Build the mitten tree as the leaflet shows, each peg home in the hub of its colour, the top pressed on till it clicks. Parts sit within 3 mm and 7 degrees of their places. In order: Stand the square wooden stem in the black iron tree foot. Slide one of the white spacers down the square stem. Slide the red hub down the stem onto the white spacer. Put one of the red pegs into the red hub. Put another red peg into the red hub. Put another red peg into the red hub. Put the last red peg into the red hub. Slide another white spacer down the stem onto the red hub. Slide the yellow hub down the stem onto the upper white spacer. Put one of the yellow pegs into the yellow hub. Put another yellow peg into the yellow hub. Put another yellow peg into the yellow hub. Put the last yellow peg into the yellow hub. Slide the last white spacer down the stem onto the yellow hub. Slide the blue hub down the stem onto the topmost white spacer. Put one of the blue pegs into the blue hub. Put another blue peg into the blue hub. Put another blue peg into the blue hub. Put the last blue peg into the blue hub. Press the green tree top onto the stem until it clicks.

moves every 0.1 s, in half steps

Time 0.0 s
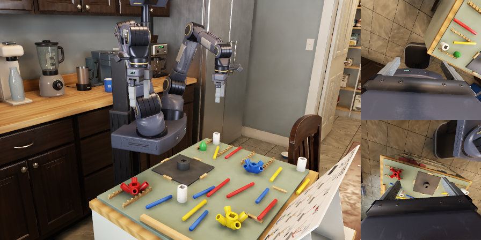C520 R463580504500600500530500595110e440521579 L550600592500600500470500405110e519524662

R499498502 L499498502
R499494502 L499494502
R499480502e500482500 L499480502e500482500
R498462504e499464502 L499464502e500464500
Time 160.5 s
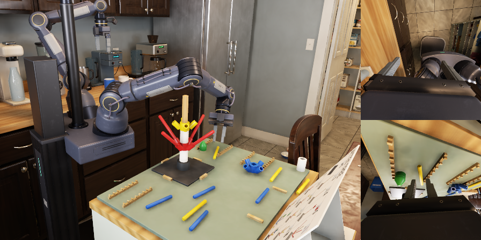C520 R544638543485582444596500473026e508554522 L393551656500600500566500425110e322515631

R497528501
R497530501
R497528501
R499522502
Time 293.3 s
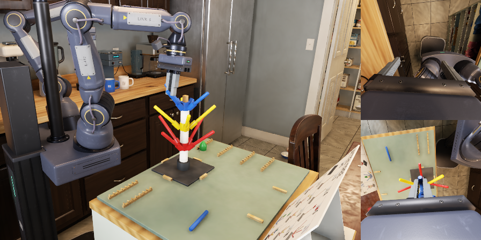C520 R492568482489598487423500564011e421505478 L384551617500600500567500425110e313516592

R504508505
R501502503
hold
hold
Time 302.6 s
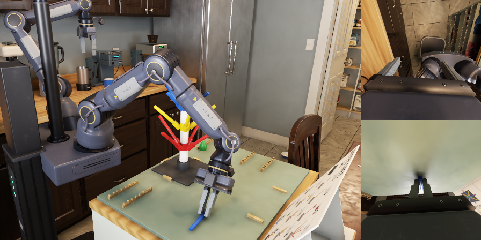C520 R519646425468582452583500444011e485541466 L384551617500600500567500425110e313516592

R497492501
R497484501
R497474501e488488493
R499462502e484482496
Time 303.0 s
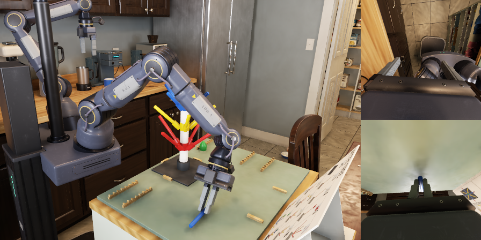C520 R519642425468582452583500444011e484539465 L384551617500600500567500425110e313516592

R505444507503502499500
R512428520506502497500
R521416534507502495500
R528408546507502495500
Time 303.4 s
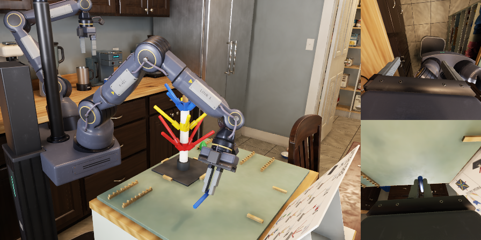C520 R522627430470584456582500443011e479532467 L384551617500600500567500425110e313516592

R531410557510502494500
R534410563510504494500
R534414568511504492500
R532420571513502493500
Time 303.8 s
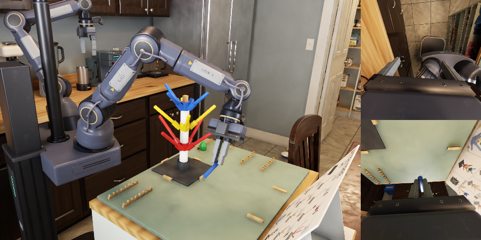C520 R530608444474589463581500442011e474525472 L384551617500600500567500425110e313516592

R530420579514502491500e487484511
R526426579514504491500
R523430585515504490500
R518432591515502490500
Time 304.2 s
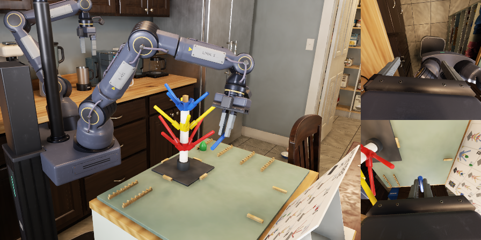C520 R536593461479594473580500440011e472522475 L384551617500600500567500425110e313516592

R513436595515502488500
R508438597518502487500
R501442598518502487500
R496442602519502485500
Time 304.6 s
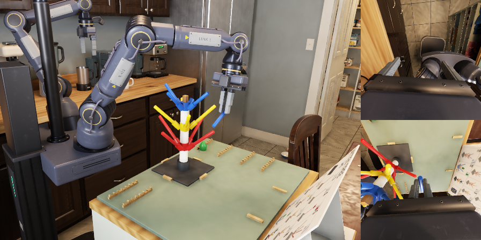C520 R538582480487598483579500439011e468518478 L384551617500600500567500425110e313516592

R490446601521504486500
R483446600522504484500
R475446602522502484500
R470450600522502484500
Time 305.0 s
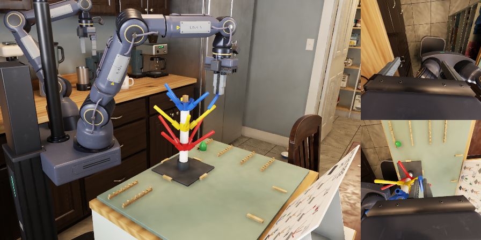C520 R534569504500600500578500437011e461513480 L384551617500600500567500425110e313516592

R465454592522502484500
R461460579519502485500
R462474555515502488500
R471492525511500492500
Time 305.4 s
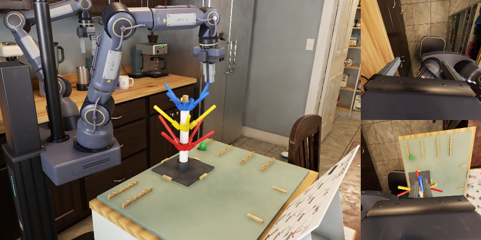C520 R527563518510599512577500436011e451509480 L384551617500600500567500425110e313516592

R483502507506500497500
R492502498
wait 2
R498500499
hold
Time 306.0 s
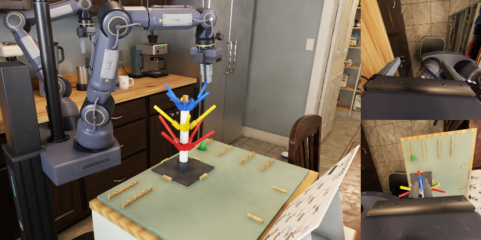C520 R526563519510599513577500436011e448508480 L384551617500600500567500425110e313516592

hold
hold
R495498497
R492496498
R487496495
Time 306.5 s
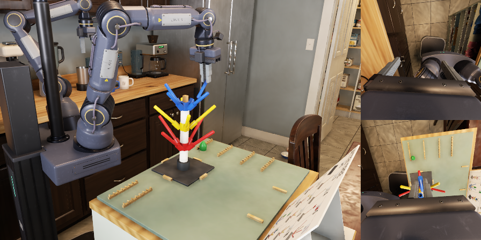C520 R525563518511599513577500436011e447508480 L384551617500600500567500425110e313516592

R482496495
R479496493
R479496493498500499500
R484500492
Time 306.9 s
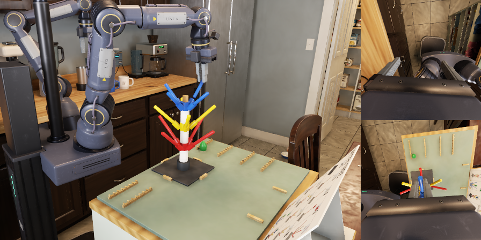C520 R521563517511599513577500436011e443507479 L384551617500600500567500425110e313516592

R490502493
R492506494
R490510493
R490512488
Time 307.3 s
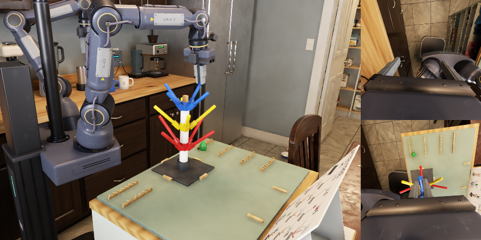C520 R520564516511599513577500436011e441507479 L384551617500600500567500425110e313516592

R490514485
R488516485
R489514487
R491510491
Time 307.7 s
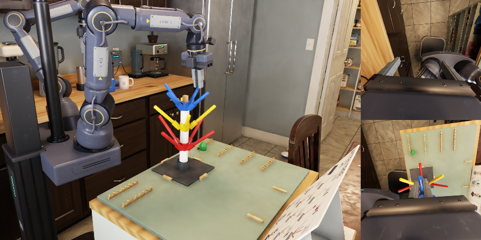C520 R518567513511599513577500436011e438506479 L384551617500600500567500425110e313516592

R492506494
hold
R498500499
hold
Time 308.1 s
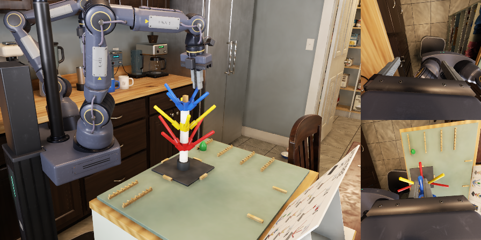C520 R517568513511599513577500436011e437506479 L384551617500600500567500425110e313516592

hold
R498500499500498500515
hold
R498498499500500500500
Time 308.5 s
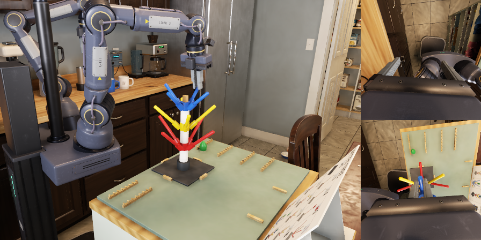C520 R517568513511599513578500437015e437506479 L384551617500600500567500425110e313516592

hold
hold
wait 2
R499494497
R499488497
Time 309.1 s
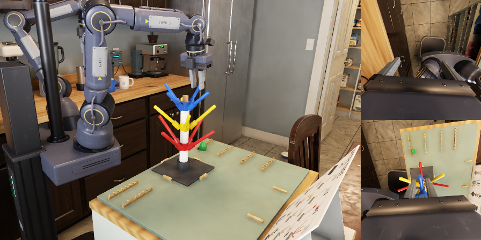C520 R517568512511599513577500437026e437506479 L384551617500600500567500425110e313516592

R497476496
R495466497
R493458496500494500500
R495456502500488500500
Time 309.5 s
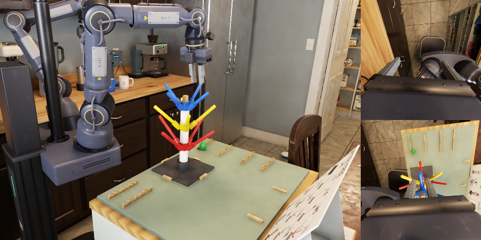C520 R516562512511599513578500438026e436506479 L384551617500600500567500425110e313516592

R504472514499484502500
R515498528496480503526
R527526539496472503500
R534544543496466503500
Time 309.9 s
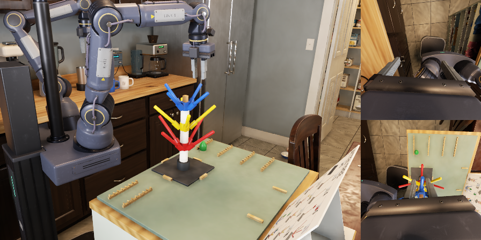C520 R519560517507599512587500451026e443507479 L384551617500600500567500425110e313516592

R535556541495464502500
R531562536493462501500e567522506
R526564532490462502500
R524564526490464502500
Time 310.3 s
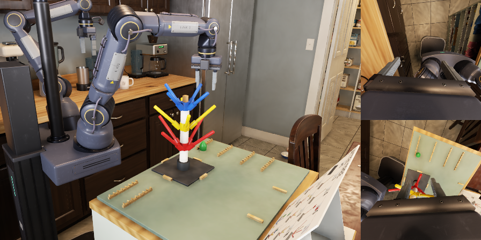C520 R526572524503600509596500473052e457511481 L384551617500600500567500425110e313516592

R517564527488464501500
R514566525486464501500
R509566525484464501500
R507564522485466499500
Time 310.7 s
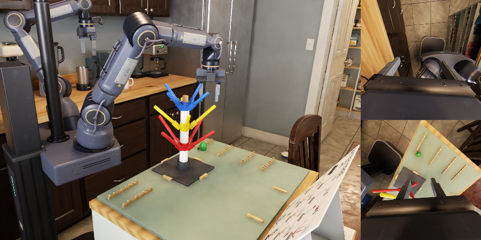C520 R530587531500600498600500502052e468517484 L384551617500600500567500425110e313516592

R503562520483466498500
R501558519482468495500
R500558518480468494500
R499556515479468493500
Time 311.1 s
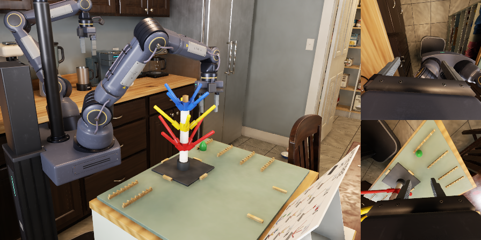C520 R531599535503599487597500523052e476521490 L384551617500600500567500425110e313516592

R496556516478468491500
R496554516479468489500e526518527
R494550515481470490500e524520526
R494550515481470488500
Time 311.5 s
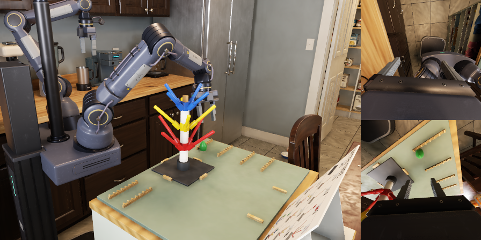C520 R530612538515595472588500548052e481525496 L384551617500600500567500425110e313516592

R495550513481470485500
R494550515479470484500
R495548513479472484500
R495546513482472483500
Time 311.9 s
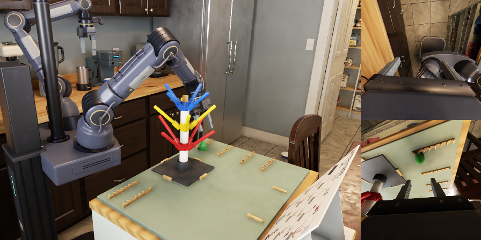C520 R530623542532587463575500566052e485528504 L384551617500600500567500425110e313516592

R494540511486474484500
R496536507488478485500
R498526504490484488500
R499516502495490493500
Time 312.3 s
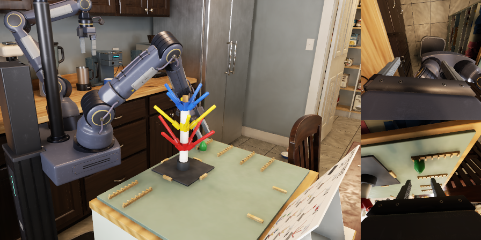C520 R529631544547580462564500577052e487531511 L384551617500600500567500425110e313516592

hold
hold
hold
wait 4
R499500497
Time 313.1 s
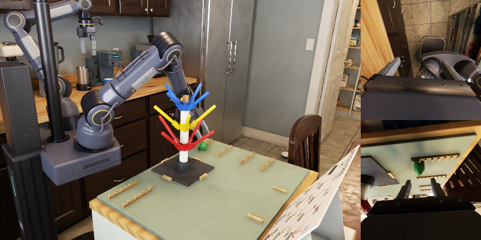C520 R529632544548579462562499578052e487531511 L384551617500600500567500425110e313516592

R500500496
hold
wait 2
R498502499
R498506499e508510502
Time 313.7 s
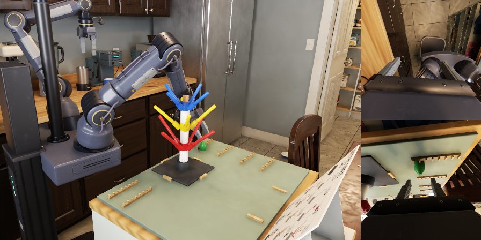C520 R529632543548579462562499578052e487532511 L384551617500600500567500425110e313516592

R496514498e511512501
R496520498
R496528498499500502500
R496532498
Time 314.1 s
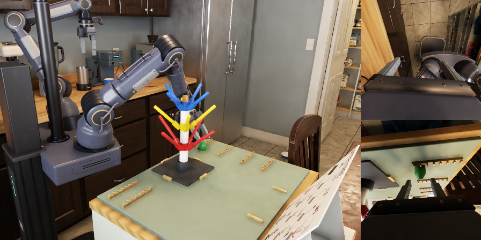C520 R529637543548579462562500578052e489534512 L384551617500600500567500425110e313516592

R498532499
R498530499
R498526499
R498520499
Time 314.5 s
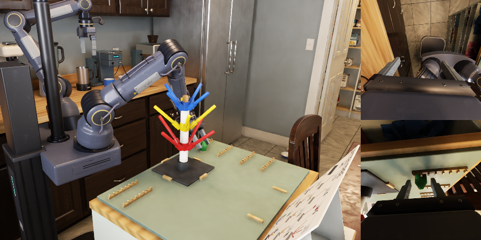C520 R529643543548579461562500578052e492538515 L384551617500600500567500425110e313516592

R498512499
R498508499
hold
hold
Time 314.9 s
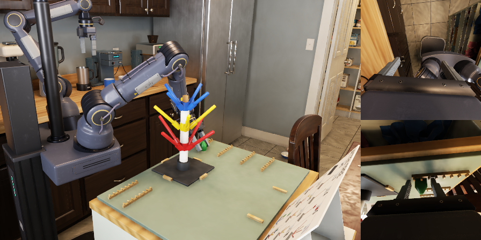C520 R529645543548579461562500578052e493540516 L384551617500600500567500425110e313516592

R499498497500500500460
R499498497500500500460
R498498499500500500460
R498498499
R498498499500500500460
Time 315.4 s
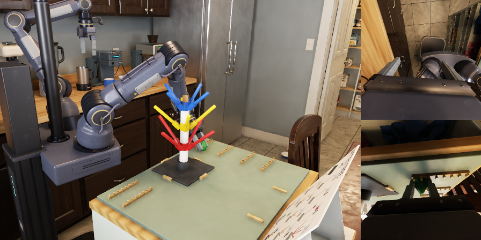C520 R529645543548579461562501578031e493540516 L384551617500600500567500425110e313516592

R498498499500500500468
hold
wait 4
R499494497 L505500496500504500500
R499486497 L511500492501508498500
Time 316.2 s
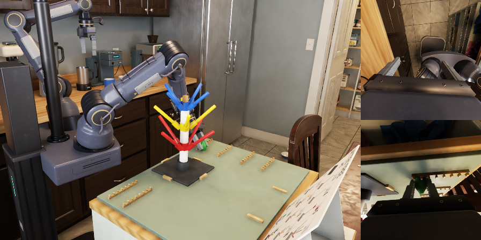C520 R529645543548579461562501578031e492539516 L385552617500600500565500424110e314515592

R498474499 L523500487502518496500
R497464501503498499500 L533504481504526497500
R491446504507490499500 L543510478505532496500
R480430508514482503500e463446446 L549514476504536493500
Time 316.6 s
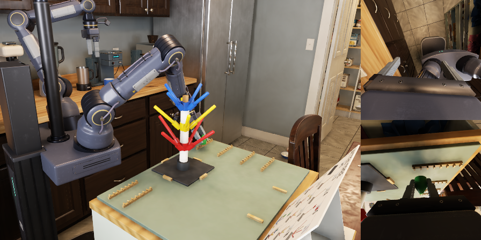C520 R528636544550580467558498581031e489534512 L393553613503600502549500413110e316514594

R459420513520476504500e449434430 L550518474503538490500
R445418518523472503500e435432427 L549522476504536488500
R434420522525472504500 L546524477505536487500
R429422523524472506500 L545526479503536486500
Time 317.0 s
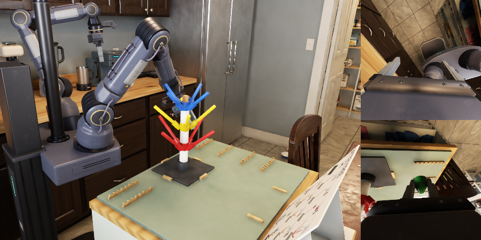C520 R516619548552585491542484589031e475520497 L403558608512599503524500403110e320513596

R423424525526472507500 L545526479504536484500
R421426526525472509500 L543528479503532481500
R416424526527472510500 L541528479500532478500
R416426526527472510500 L537526481500532475500
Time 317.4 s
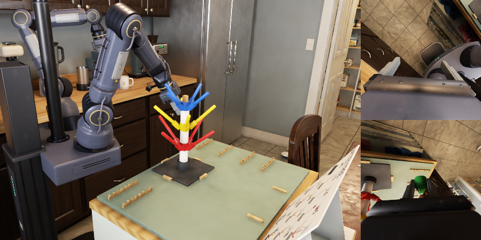C520 R500603554546587517524469592031e454509484 L413564604525597500500500400110e320513597

R414426527528472510500 L537528481500532475500
R414428527527474512500 L534528482498530474500
R415428528527474512500 L533526481496528473500
R413424528527474512500 L532526483494526472500
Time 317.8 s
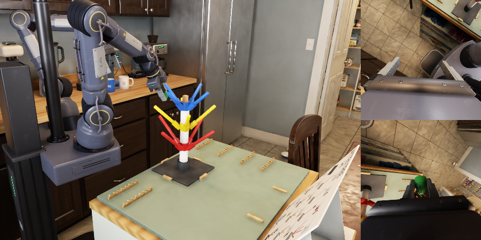C520 R482588559535584541510453588031e429507474 L420570600542590490478500402110e318514597

R408422528527474514500 L530526482493526471500
R407422526527476517500 L530524482493526471500
R418430522524478515500 L530522482490526472500
R428438521522482514500 L528524481487526473500
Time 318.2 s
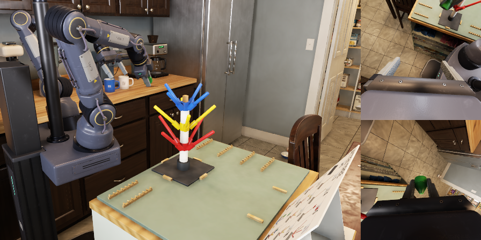C520 R464573564519577560501438579031e417512462 L426575596556579475460500409110e318515598

R449458516515488510500 L525524484487524473500
R468472510510492507500 L523522483487524473500
R486486504 L522520484486522475500
L519520485485520476500
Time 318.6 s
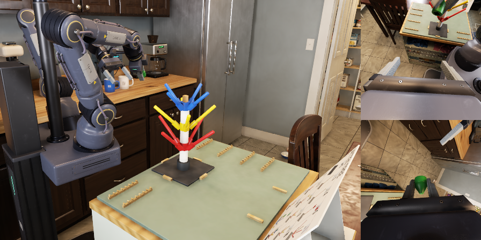C520 R458568566513574566500434575031e416514458 L431580593563567460446499416110e323513600

R500500500 L516518486486520479500
R500500500500498500500 L514516487485518481500
L516516486483520480500
L516516486484520478500e634466469
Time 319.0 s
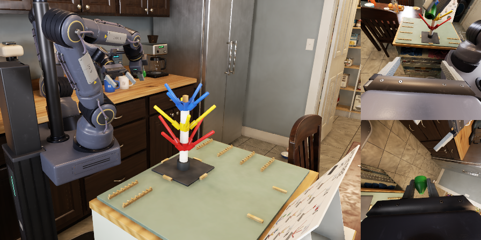C520 R458568566512574566500434575031e417514458 L434584590564550442433498425110e339506597

L517516489484518478500e643480478
L515514490483516480500e623496495
L508510493487512486500e589506506
L503506495491508491500
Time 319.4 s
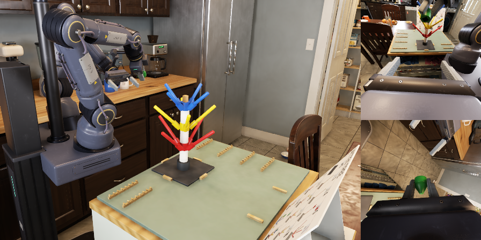C520 R458568566512574566500434575031e417514458 L437587588563536431426500433110e365504595

hold
hold
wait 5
L499500497
hold
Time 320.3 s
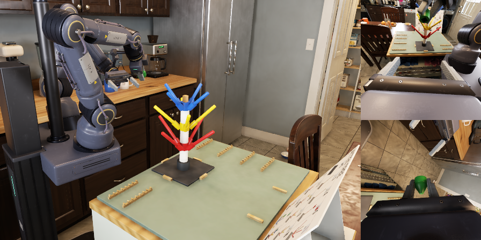C520 R458568566512574566500434575031e417514458 L437587588563534430426500433110e367505595

hold
hold
R501496494498502499500
R507492486495504497500
R521482468490508493500
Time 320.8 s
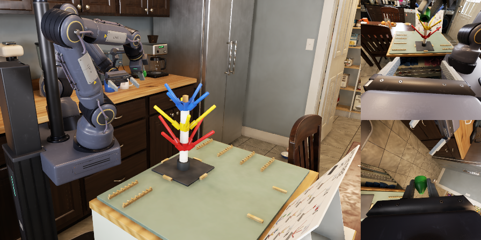C520 R459568566513575565500434575031e416514458 L437587588563534430426500433110e367505595

R536476449483514489500
R550470431476518485500
R557470422472522485500
R560474416471524487500
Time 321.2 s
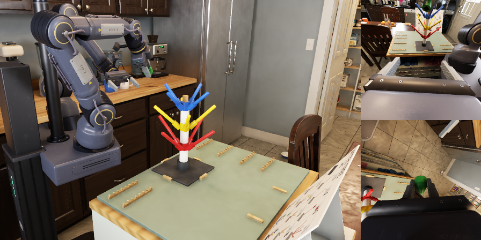C520 R469562552528582550505447585031e408515458 L437587588563534430426500433110e367505595

R562480413469524486500
R560486412469524486500
R561490410469526486500e486494518
R561494410470528489500
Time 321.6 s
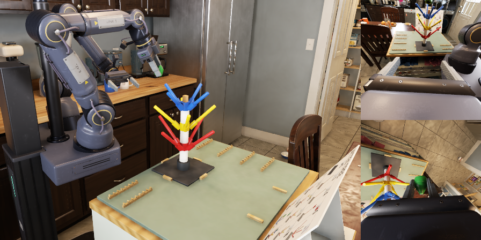C520 R481559534542587526516465592031e404514462 L437587588563534430426500433110e367505595

R561500410470528489500
R559506414472528490500
R556512414472528490500
R554516415471528491500
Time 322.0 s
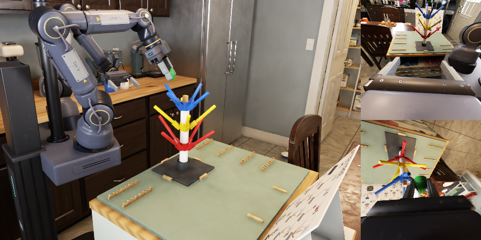C520 R492559518550587502531480593031e403512467 L437587588563534430426500433110e367505595

R553520417472528492500
R547522428476526494500
R538522436479522493500
R526518455484516496500
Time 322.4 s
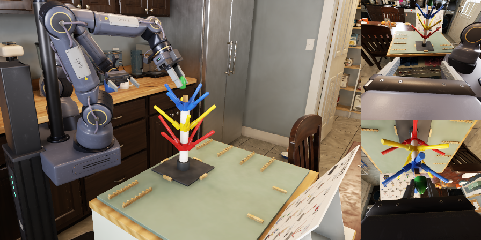C520 R504564500552581474549497587031e407508474 L437587588563534430426500433110e367505595

R514512473490510497500
R507506488
R500502496498502499500
hold
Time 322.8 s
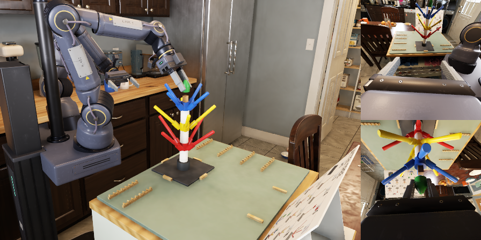C520 R506566496551580468553500585031e409507475 L437587588563534430426500433110e367505595

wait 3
R500500500
R500502500
R500506500
R500510500
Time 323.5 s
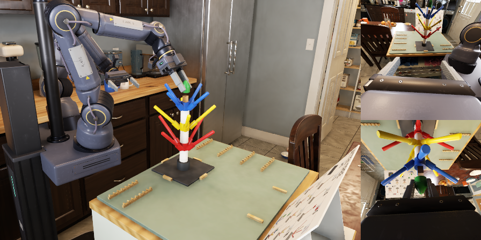C520 R506567497551580467554500584031e410507476 L437587588563534430426500433110e367505595

R500512500
R498510499
R498510499
R498510499
